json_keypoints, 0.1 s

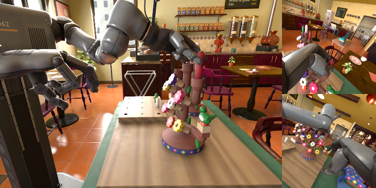R 566 -181 268, 28 45 -84, 72 49 50, 60, tips 17 9 123, 27 85 125, 6 85 125, -13 40 67. L 784 49 323, 79 -9 -60, -13 -99 -3, 11, tips 17 -31 123, 24 -58 125, 6 -59 124, -14 -43 56. Base. Camera 824 -410 369, -41 86 -31, 91 42 -2
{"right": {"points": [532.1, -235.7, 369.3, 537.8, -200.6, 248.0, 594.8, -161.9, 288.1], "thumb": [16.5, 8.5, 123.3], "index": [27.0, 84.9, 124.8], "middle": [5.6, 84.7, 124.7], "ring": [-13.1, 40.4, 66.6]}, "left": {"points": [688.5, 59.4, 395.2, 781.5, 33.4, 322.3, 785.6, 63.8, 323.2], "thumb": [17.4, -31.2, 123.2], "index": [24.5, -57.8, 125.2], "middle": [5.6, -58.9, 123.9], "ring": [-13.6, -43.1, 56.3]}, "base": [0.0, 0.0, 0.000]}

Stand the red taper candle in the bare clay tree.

{"right": {"points": [534.2, -236.0, 368.3, 539.7, -200.8, 247.0, 596.7, -162.2, 286.9], "thumb": [16.4, 8.8, 123.3], "index": [27.1, 84.9, 124.8], "middle": [5.6, 85.1, 124.9], "ring": [-13.3, 40.3, 66.7]}, "left": {"points": [692.9, 57.6, 379.5, 785.2, 37.0, 304.9, 787.9, 56.8, 305.4], "thumb": [22.1, -63.1, 109.2], "index": [22.4, -38.2, 116.7], "middle": [5.6, -44.8, 116.5], "ring": [-13.5, -43.2, 56.3]}}
